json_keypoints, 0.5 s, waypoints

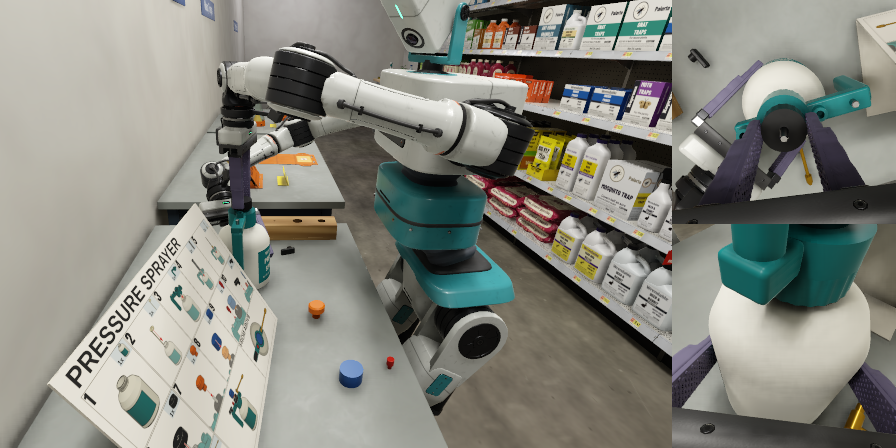R 459 -54 62, -33 75 -57, 92 40 -1, 123. L 458 -52 217, 0 0 -100, 21 98 0, 46. Base. Camera 399 787 536, -17 -90 -41, -98 16 6
{"right": {"points": [499.0, -144.7, 130.0, 393.5, -83.1, 62.0, 525.0, -25.9, 61.0]}, "left": {"points": [458.1, -51.9, 337.1, 465.1, -20.0, 217.0, 451.3, -84.4, 217.1]}, "base": [0.0, 0.0, 0.000]}

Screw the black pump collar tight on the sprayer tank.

{"right": {"points": [499.0, -144.6, 130.0, 395.5, -82.3, 61.7, 523.1, -26.8, 60.8]}, "left": {"points": [458.6, -51.4, 336.8, 483.8, -23.7, 216.7, 433.2, -80.2, 217.0]}}
